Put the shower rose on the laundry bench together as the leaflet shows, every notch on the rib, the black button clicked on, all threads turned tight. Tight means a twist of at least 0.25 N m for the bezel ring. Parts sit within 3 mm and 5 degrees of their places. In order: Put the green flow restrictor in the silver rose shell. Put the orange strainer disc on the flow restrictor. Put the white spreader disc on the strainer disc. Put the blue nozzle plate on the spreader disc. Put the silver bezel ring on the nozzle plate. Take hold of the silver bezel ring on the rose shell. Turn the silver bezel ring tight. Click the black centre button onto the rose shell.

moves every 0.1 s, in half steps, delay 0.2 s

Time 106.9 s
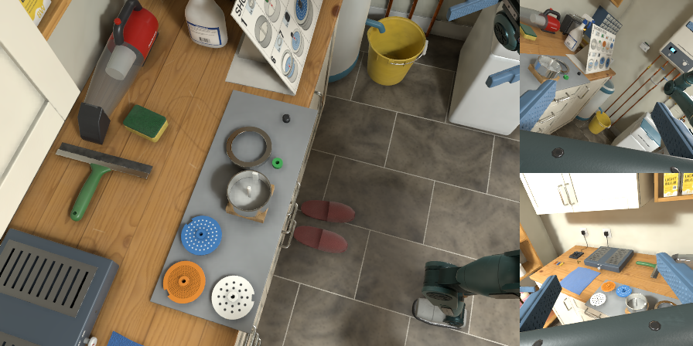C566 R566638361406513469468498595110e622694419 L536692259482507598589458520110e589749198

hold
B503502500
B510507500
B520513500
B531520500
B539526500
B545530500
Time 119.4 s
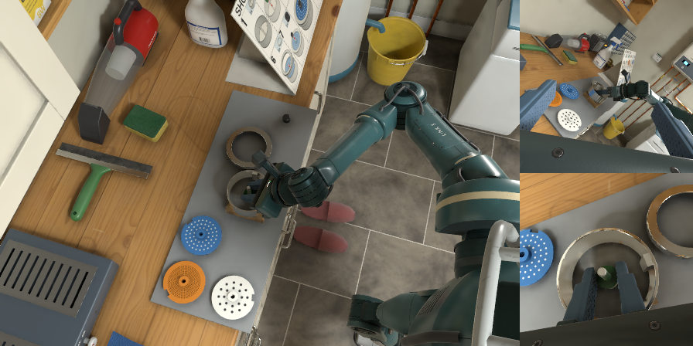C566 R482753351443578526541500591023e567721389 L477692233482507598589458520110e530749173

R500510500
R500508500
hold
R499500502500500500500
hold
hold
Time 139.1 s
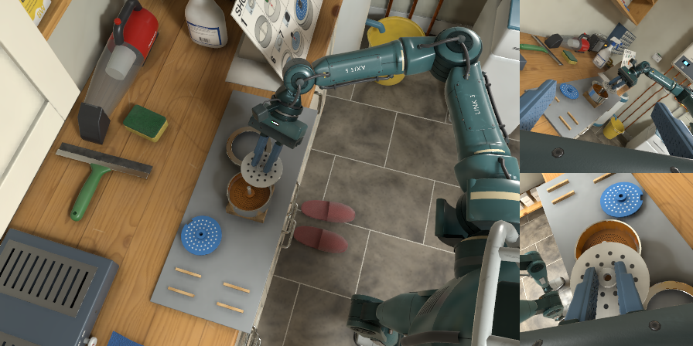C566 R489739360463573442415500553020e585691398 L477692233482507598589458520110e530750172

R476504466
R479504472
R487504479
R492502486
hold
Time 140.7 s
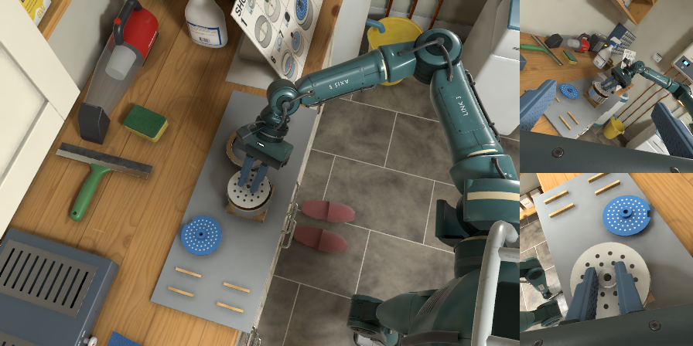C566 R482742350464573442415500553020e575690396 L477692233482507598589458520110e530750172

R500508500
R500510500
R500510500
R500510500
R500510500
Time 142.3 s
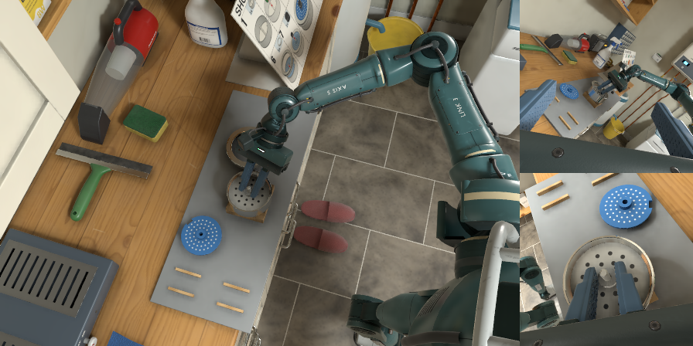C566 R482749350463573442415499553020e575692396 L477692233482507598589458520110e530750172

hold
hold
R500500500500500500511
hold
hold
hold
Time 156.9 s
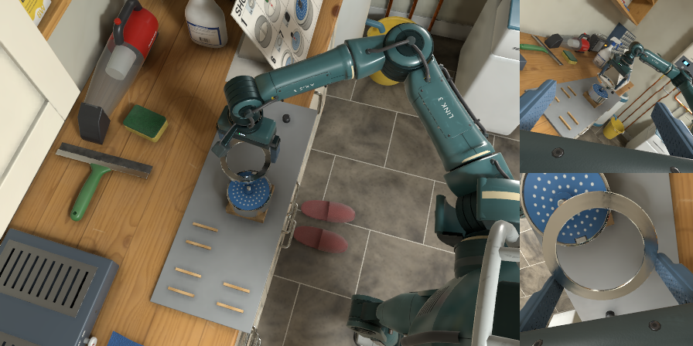C566 R484740371500600500405500530105e556677388 L477692233482507598589458520110e530749173

R494508453498446499500e480492487
R495512463500458500500
R498518478500476500500
R499518493500490500500
R499512497
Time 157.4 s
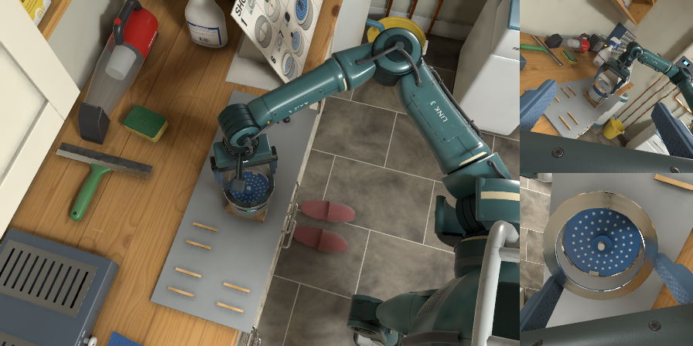C566 R482742357500600500403500477105e551676385 L477692233482507598588458520110e530750172

hold
hold
hold
R499500502498500499500
R500502504
R499506506496500500500
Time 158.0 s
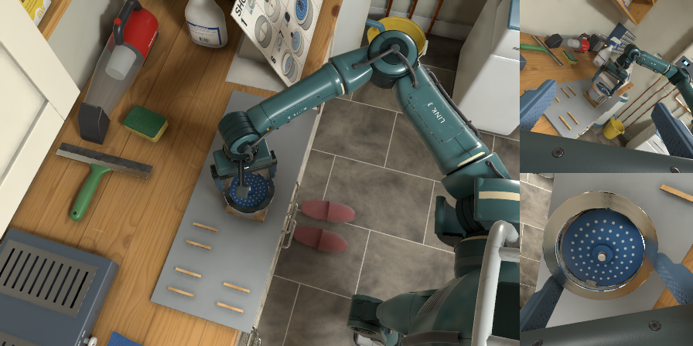C566 R482745356500600500404500473105e550677385 L477692233482507598589458520110e530749172

R496506507
R497504505
R498504503498500499500
hold
hold
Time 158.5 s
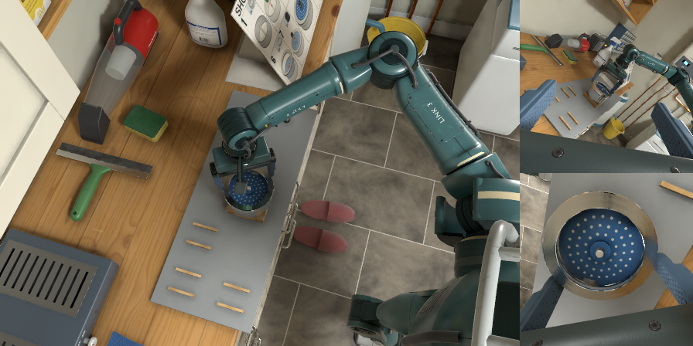C566 R481746357500600498404500473105e550678385 L477692233482507598589458520110e530749172

hold
R500500500
R500504500
R502506501
R502506501
R500506500
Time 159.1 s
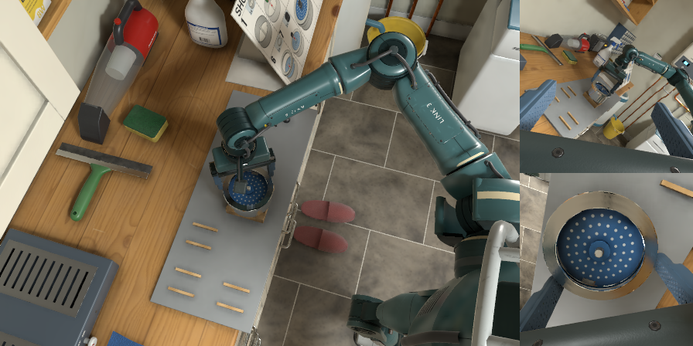C566 R481747357501600497404500473105e550679385 L477692233482507598589458520110e530750172

R500506500
R500506500
R500504500
R500508500
R500510500
R500500500
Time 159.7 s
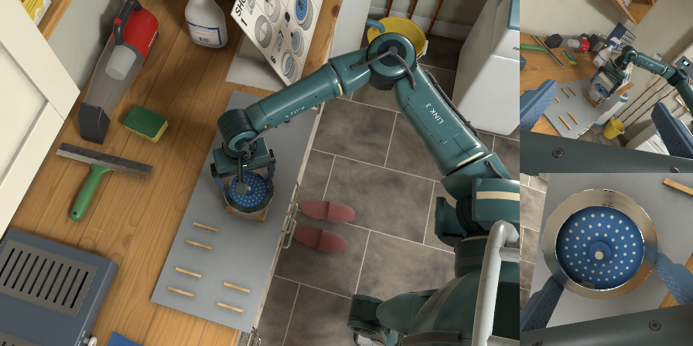C566 R481748358501600497404500473105e550679386 L477692233482507598589458520110e530749172

hold
hold
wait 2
R500500500500500500510
hold
hold
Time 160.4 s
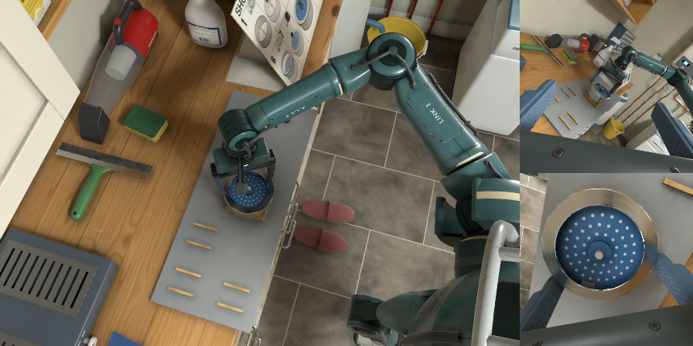C566 R481748358500600497404500473105e550679386 L477692233482507598589458520110e530750172

hold
R497500501501494498500
R493500501504472500500
R488500498505446503500
R483498490503420502500
R479498484502398501500
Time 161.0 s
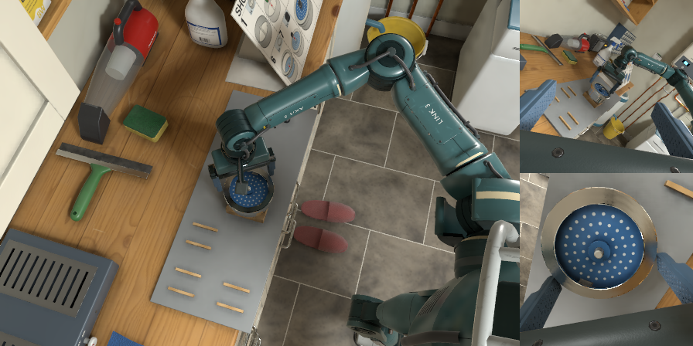C566 R480748358501600498407500464110e549680385 L477692233482507598589458520110e530749172

R482500479500392500500e480502487
R490500476500396500500e485500490
R503502481500420500500e497502498
R512502486500444500500e505498503
R510500494500472500500
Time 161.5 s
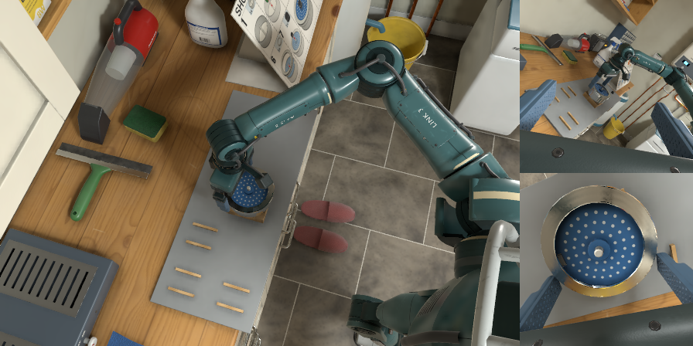C566 R476748353500600501469501405110e545680382 L477692233482507598589458520110e530749172

hold
hold
R498500499498500499494
hold
R500500500500502500494
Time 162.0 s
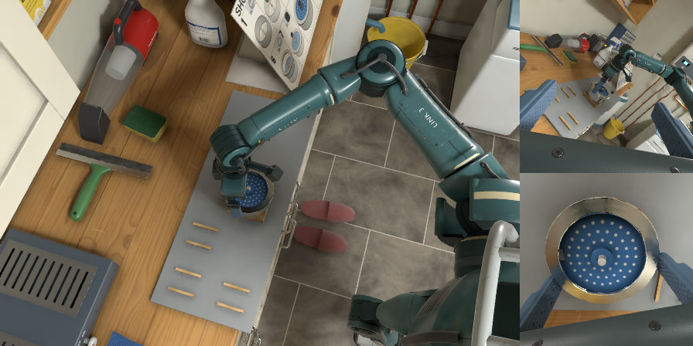C566 R478748352500600501495501400110e545680382 L477692233482507598588458520110e530750172

R501500503500516500500
R502502505500538500500
R504502509500566500500
R507502513500590500500
R511502513500602500500
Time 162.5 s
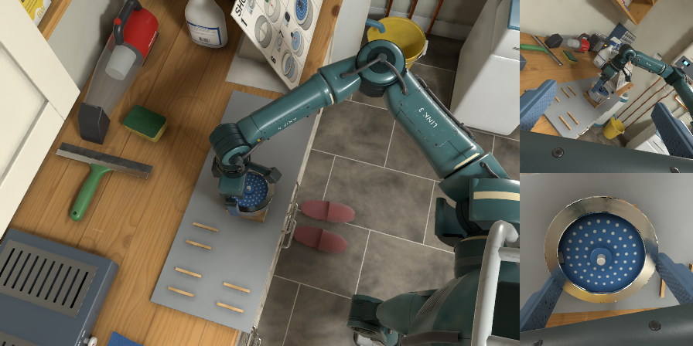C566 R478748352500600500482500402107e545680383 L477692233482507598589458520110e530750172

R514502512500604500500e514492508
R516502509500606500500e514492508
R518502505500606500500e514492508
R518502501500604500500
R517502498501606498500
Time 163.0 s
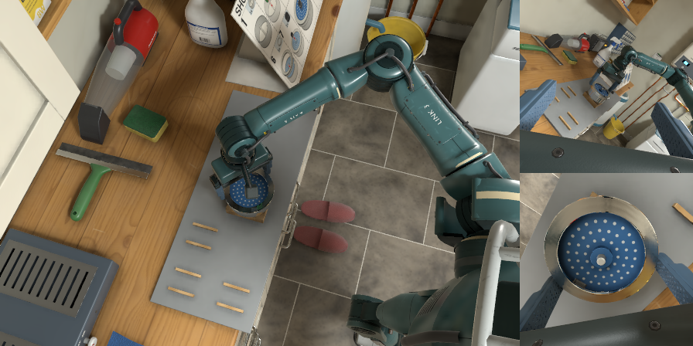C566 R481748356500600500410500457107e549679385 L477692233482507598589458520110e530750173

R517502494501606498500
R517502491500604500500e510492503
R514502487500606500500e506490501
R510502485500604500500e503492499
R508502482500606500500e499490497
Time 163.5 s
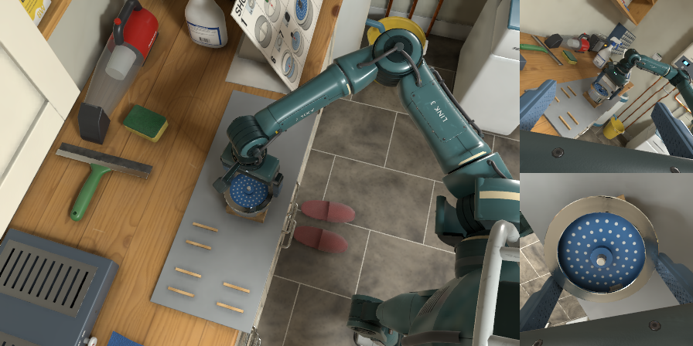C566 R486748356500600500415500552107e553678387 L477692233482507598589458520110e530750173

R503502481500606500500e496492495
R499502481500606500500e492492493
R497502480500604500500e489490491
R492502482500606500500e487490490
R491502483500606500500e484488487
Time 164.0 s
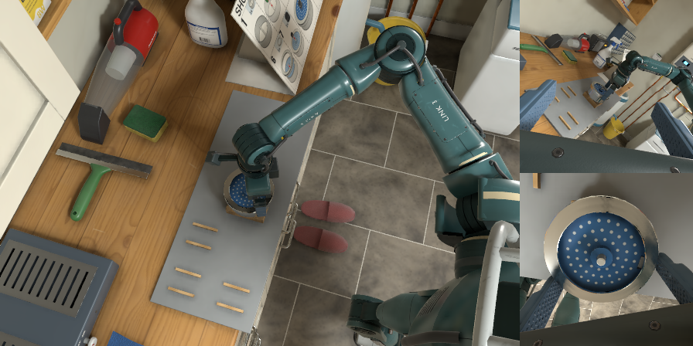C566 R488748351500600500498500600106e553675386 L477692233482507598589458520110e530750172

R487502486502606501500
R485502490503604499500
R483502493501604498500
R481502497501606498500
R481502501501606498500e484508491
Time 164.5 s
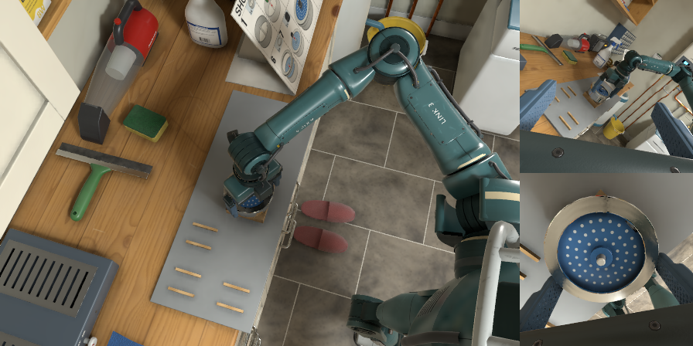C566 R486748347500600500583501556106e549672383 L477692233482507598589458520110e530750172

R482502504501606498500
R485502506501590498500
R490502506501568498510
R495502504501540498500
R497500501501514498500
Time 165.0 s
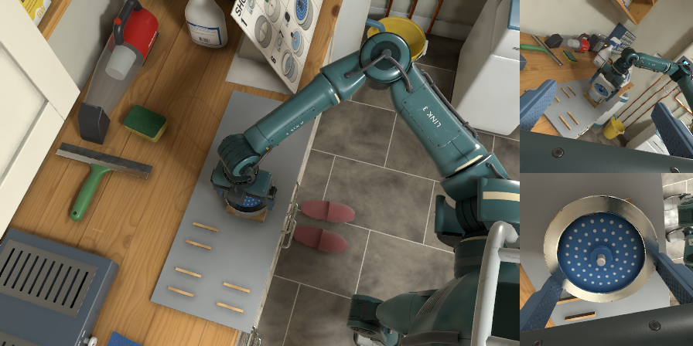C566 R481748346499600500594501465106e546673381 L477692233482507598588458520110e530750172

R500500496501486498500
R506498490500458500500
R512498486500428500500
R519498486498402499500
R524500493498390499500e516504513
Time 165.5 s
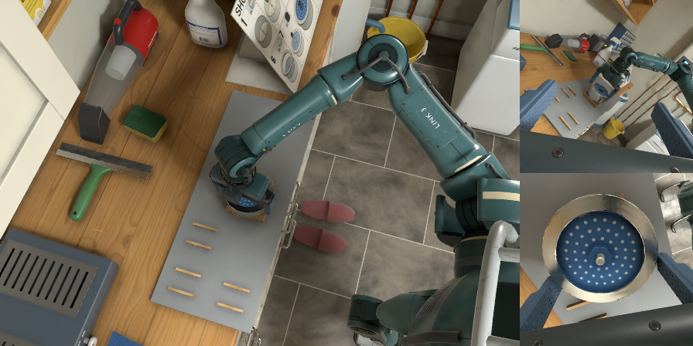C566 R481749346500600500592500461110e545673380 L477692233482507598588458520110e530750172

R528500504499386502500e523504517
R525500512499386502500e524506518
R523500517500386500500
R518500521500386500500
R515500527498384499500
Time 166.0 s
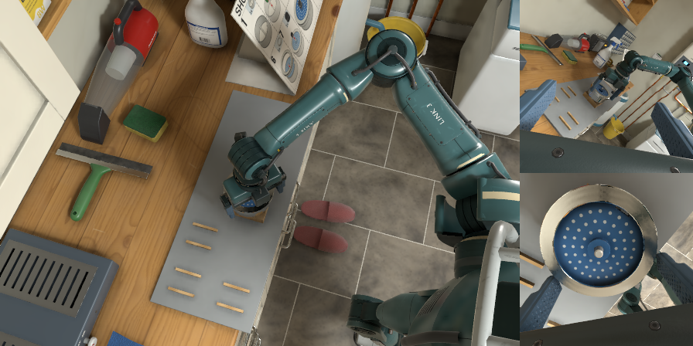C566 R487748345500600500582500558110e549674384 L477692233482507598589458520110e530750172

R507500529498384499500e520508513
R501502528500386500500e513508510
R494500527499386502500e510510508
R490500526500384500500e504510505
R484500525500386500500e497504498
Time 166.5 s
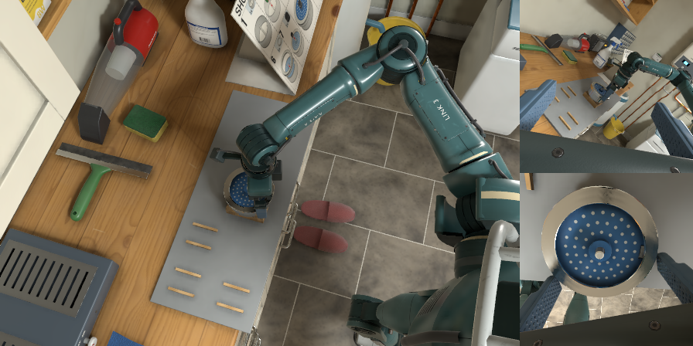C566 R490748352500600500487500599110e555678388 L477692233482507598589458520110e530749173

R479500521500386500500
R474500513499386502500
R473500508500386500500
R471500502500386500500e479500488
R470500497500384500500
